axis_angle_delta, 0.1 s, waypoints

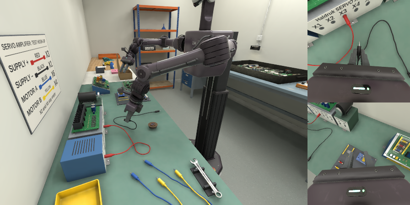R 554 -323 226, 55 39 -74, 58 -82 0, 32. L 593 198 84, 33 -20 -92, -52 -85 0, 12. Base. Camera 662 891 505, -27 -87 -43, -96 29 0

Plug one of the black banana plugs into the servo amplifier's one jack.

right position: 0.0 0.0 0.0
left position: 4.9 5.8 0.0; rotation: 0.01 0.00 1.00 27.0; gripper: 0.0
base: 0.0 0.0 0.0
